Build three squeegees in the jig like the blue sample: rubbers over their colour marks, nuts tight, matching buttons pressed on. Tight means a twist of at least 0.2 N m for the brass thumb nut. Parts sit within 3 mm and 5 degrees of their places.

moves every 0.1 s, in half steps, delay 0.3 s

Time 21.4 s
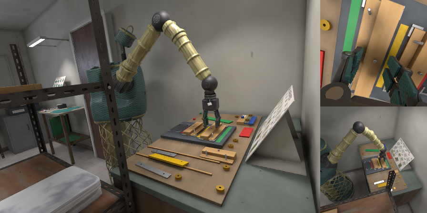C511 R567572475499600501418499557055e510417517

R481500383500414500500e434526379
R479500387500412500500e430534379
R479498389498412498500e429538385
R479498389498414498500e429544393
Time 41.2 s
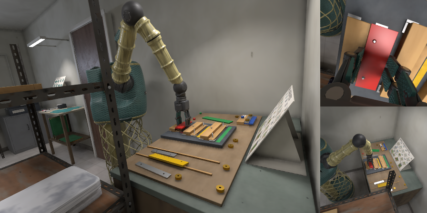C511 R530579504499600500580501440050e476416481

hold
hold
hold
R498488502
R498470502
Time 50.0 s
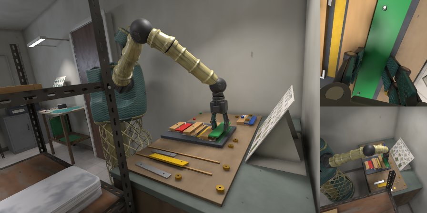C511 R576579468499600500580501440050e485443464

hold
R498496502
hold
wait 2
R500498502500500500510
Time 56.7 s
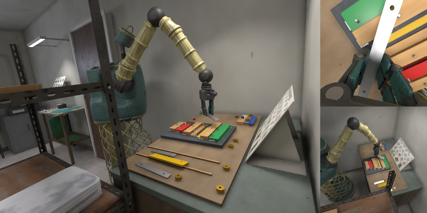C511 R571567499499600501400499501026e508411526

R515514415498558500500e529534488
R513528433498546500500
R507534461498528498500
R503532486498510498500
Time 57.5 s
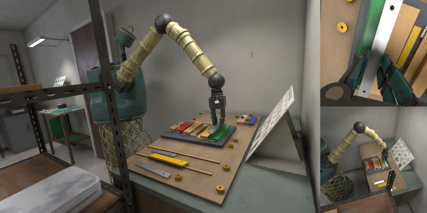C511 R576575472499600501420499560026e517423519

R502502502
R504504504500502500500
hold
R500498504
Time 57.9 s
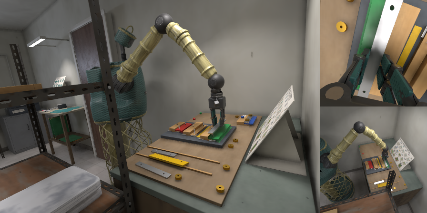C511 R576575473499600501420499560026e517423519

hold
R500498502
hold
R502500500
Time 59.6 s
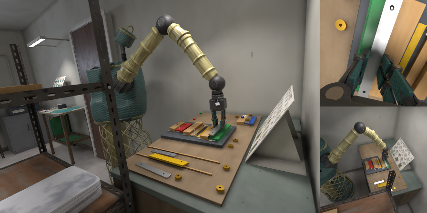C511 R577577473499600501421499561026e518424520

R500496500
R498492500
R498492500
hold
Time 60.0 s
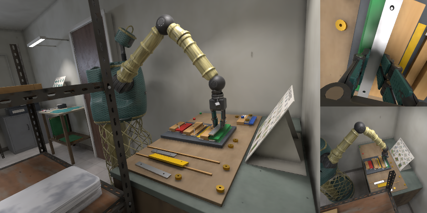C511 R577577473499600501421499561026e518424520

hold
R500502500
R500504500
R500504502
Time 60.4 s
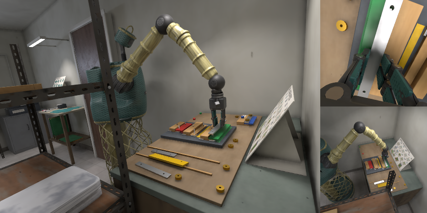C511 R577576473500600501421499561026e518424520

R500506502
R500508500
R500506500
R500506502
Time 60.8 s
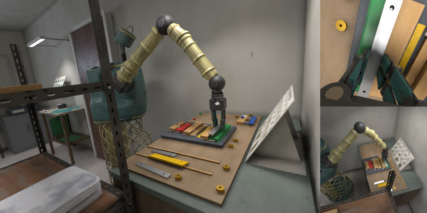C511 R577578473499600500421499561026e519425520

R500504502
hold
hold
R500500500500500500517
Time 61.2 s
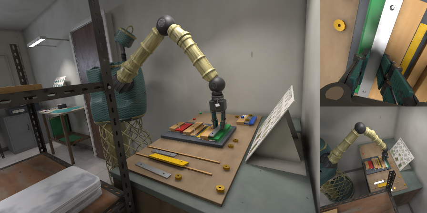C511 R577579473499600500421499561026e519426519

hold
hold
hold
R498498502
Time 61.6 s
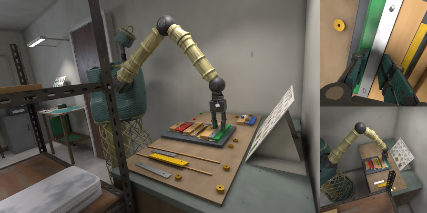C511 R577579473499600501420499561043e519426519

R498482502
R498462500
R483446487500492500500
R464440473500478500500
R438456451500464500500
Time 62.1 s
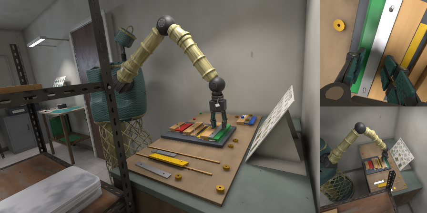C511 R577577473499600501421499561044e518423520

R419484434500450500500
R410500427500444502500
R408502425500444502500
R408500427500444500500e410492409
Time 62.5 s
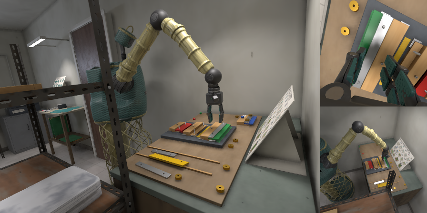C511 R566566465500600500410500543044e504415510

R408498427500444500500e407496411
R408500427500444500500e407500421
R408500425498444500500e406504427
R408500427498444502500e402506430
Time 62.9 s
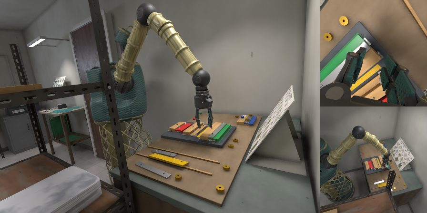C511 R546567449500600501400500501044e484413491

R408498427498444502500e400510434
R408498427500444500500e399516440
R410502427500444500500e408516451
R423516438498452502500e447516468
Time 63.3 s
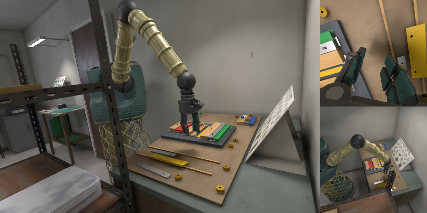C511 R525567433500600501409500458044e462415475

R440532451498462502500e486518479
R466538471498478500500e507520485
R485534489498492500500
R494520498
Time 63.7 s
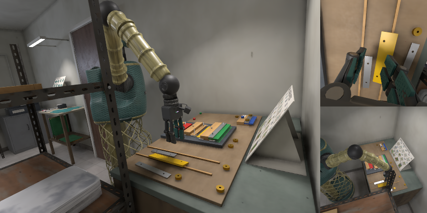C511 R507570418500600501432501427044e448419466

R500506502
hold
hold
hold
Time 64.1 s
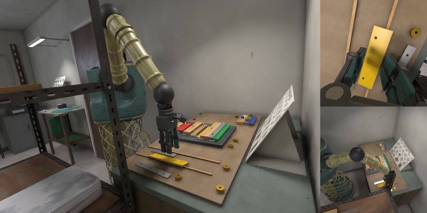C511 R503576415500600501437500422044e449422464

hold
R498500502500498500510
R500498502
hold
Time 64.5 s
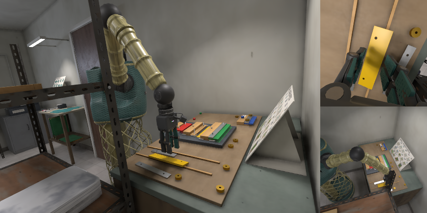C511 R503576415500600500437500422044e449422464

hold
R498502502498502502500
R500506502494502504500
R502512502491500507500
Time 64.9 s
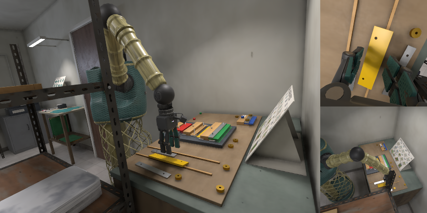C511 R503576415500600500438500422054e449422464

R502514504489498507500
R500514504489500509500
R500514504489500509500
R502516502489500509500
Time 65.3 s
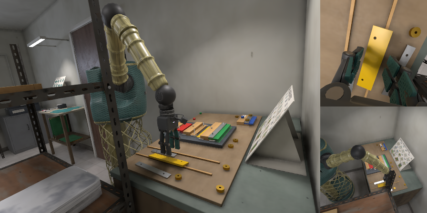C511 R503578415496600496438494422054e459421468

R502516502489500509500
R500518502489500507500
R498520502492500505500
R498522498496500502500
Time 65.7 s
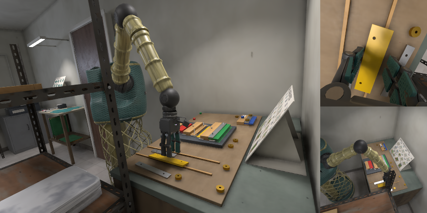C511 R504582416489599487438483423054e474422474

R496522496
R496518496498500500500
hold
hold
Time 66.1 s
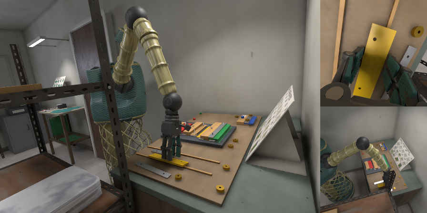C511 R503587415486597483439478424054e481425475

hold
hold
R500500502500500500460
R500500502500500500460
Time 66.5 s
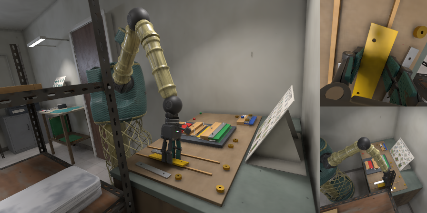C511 R503588415486597482439477424054e483426475

R500498502500500500460
R500498500500500500490
R500498500500500500490
R500498502500500500490
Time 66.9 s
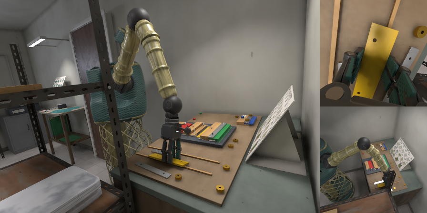C511 R503589415486597482439477424050e482426475

R500492502
R500472502
R500444504500498500500
R503414510500496500500
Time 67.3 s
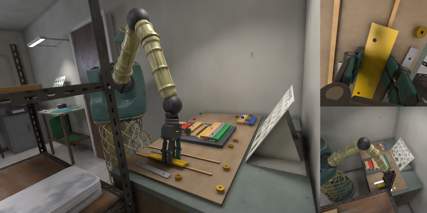C511 R503588415486597482439477424050e482426475

R514406525502486500500e446436530
R539424557504466498500e448444530
R559454584506452498500e462458527
R568480599508444497500e475476516
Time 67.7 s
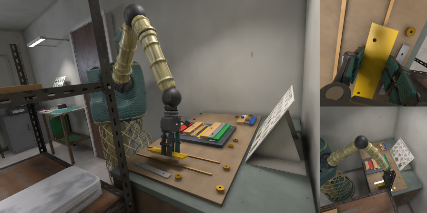C511 R504575416487597482441477422050e474415481

R573494605510438499500
R571500607512438499500
R571500605512438499500
R573500607510438499500
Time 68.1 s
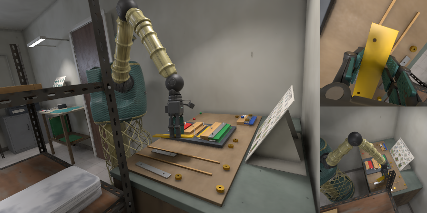C511 R517566434495598483474482405050e469408486

R573500607510438499500
R573500607510438501500e500524472
R571498605510438503500e508530469
R571500605510438505500e520534472
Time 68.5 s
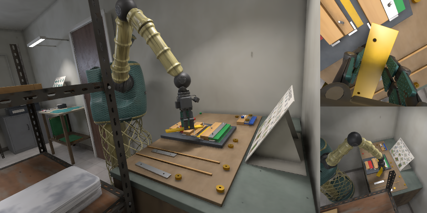C511 R533566457501599489521489403050e469409485

R568506601508442505500e534536477
R559520590506450504500
R543530567506462502500
R523538536504480502500
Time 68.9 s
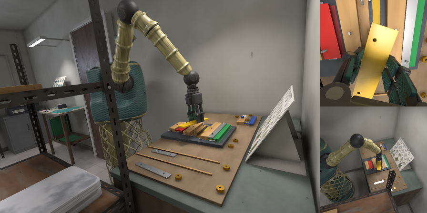C511 R549566480501600497563497423050e474415480

R509536511502492500500
R502520502
hold
hold
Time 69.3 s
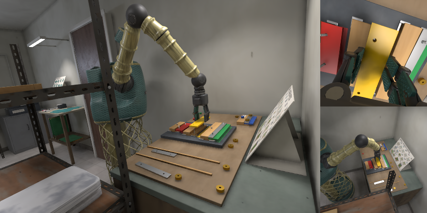C511 R557573491499600500580501439050e483422479

hold
hold
R498502498
R496504498
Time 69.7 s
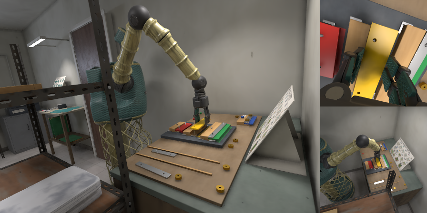C511 R557574491500600500580500440050e483422479

R496504498
R498504500
R500506500
R500508502
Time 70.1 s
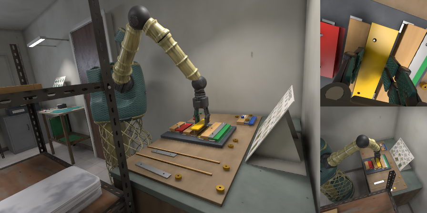C511 R557575491500600500580500440050e483423479

R500508502
R500508502
R500508500
R500508500
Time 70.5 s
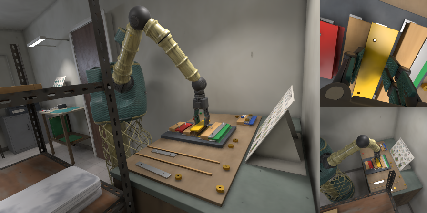C511 R557577491500600500580501440050e485423479

hold
R500500502
hold
hold
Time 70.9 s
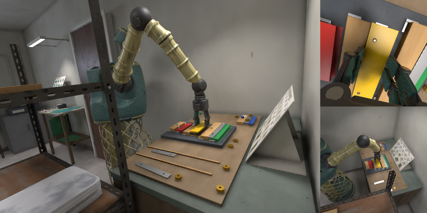C511 R557579491500600500580500440050e486424479

R500500500500500500510
R500500500500500500508
hold
hold
R500498502
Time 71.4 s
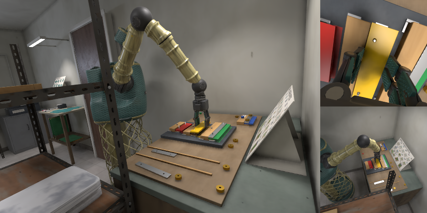C511 R557579491500600500580500440059e486424479

R498482502
R498460500500502500500
R482444481500512500500e447474488
R460442457500524500500
R438460431500536500500
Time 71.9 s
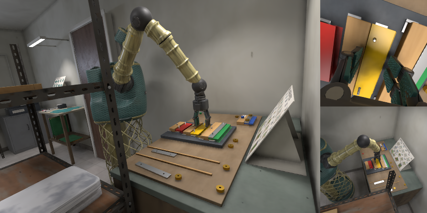C511 R557577491500600500580500440058e483422479

R425486412500548502500
R420498404500552502500
R420500404500552502500
R416500404500552502500e443492486
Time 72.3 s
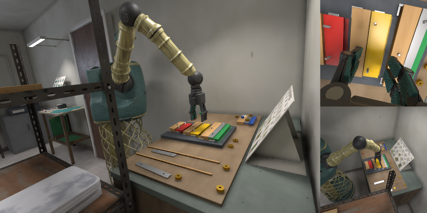C511 R546567479500600500565500424058e467416476

R416500402498552502500e445492488
R416500402498554502500e451494490
R418500402498554502500
R418502402498552502500e481488508
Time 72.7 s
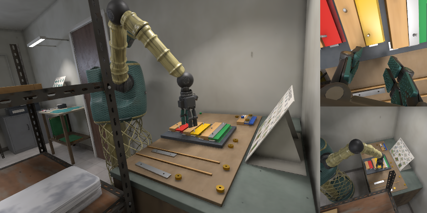C511 R528567458500600501530501405058e453414473

R418500402498552502500e506484520
R418498404498552502500e518486519
R418498404498552502500e513494509
R418500400498554500500e514502503
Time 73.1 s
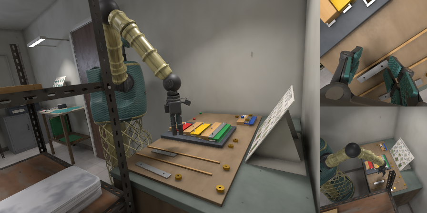C511 R510567437500600502490501401058e447412473

R418502402498552500500e518508497
R429518417498544502500e525520486
R445540436498536502500e522534472
R467548461498522502500
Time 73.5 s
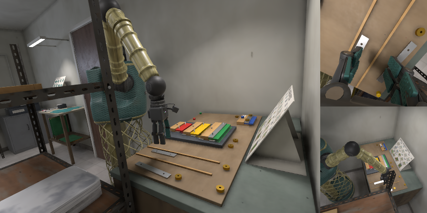C511 R491567416500600501451501413058e449413473

R487544485
R496528500
hold
hold
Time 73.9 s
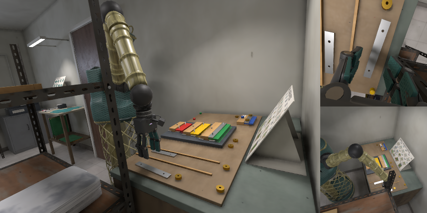C511 R481575404500600501433501426058e452420467

hold
hold
hold
R502496506
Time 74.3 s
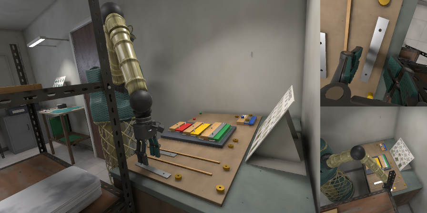C511 R480578403499600501433500425058e453419467

R502498506
R500500506
R500500502
hold
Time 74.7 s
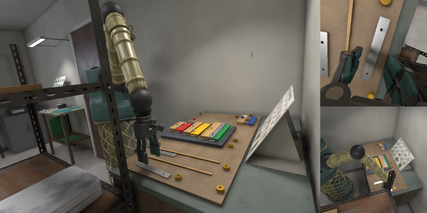C511 R481577405499600501433500425058e453419468

hold
R498508496500500500479
R500520498
R500532500
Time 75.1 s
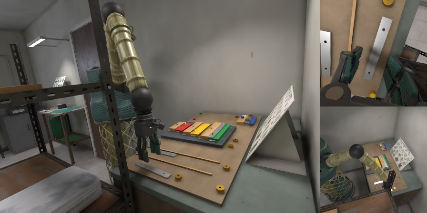C511 R481577405499600500433500425058e453420467

R500542500500502500500
R500546500
R500540500
R500526500
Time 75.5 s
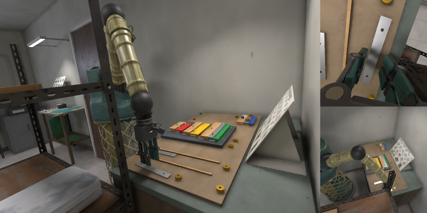C511 R481583404499600501433500426037e454424464

R500512500
hold
hold
R500500502500500500463
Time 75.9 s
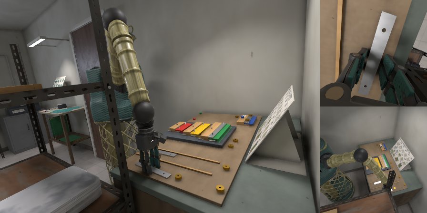C511 R481590404499600501433500426037e455429460

hold
hold
hold
hold
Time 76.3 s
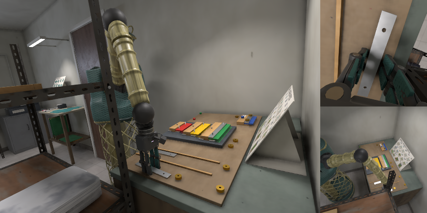C511 R481590404499600500433500426030e455429460

hold
R500488502
R500468502
R502436504
R505406510500502500500
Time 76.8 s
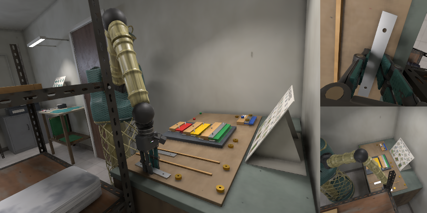C511 R481590404499600501433500426026e455429460

R521400532500514500500
R547420566500530500500
R570448593500540502500
R581474606500546502500
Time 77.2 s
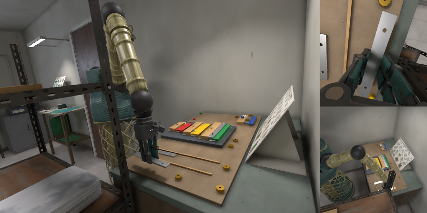C511 R483574406500600501429501429026e454416471

R581490608500550500500
R581498606500550500500
R580500602500550500500
R582504596502550498500
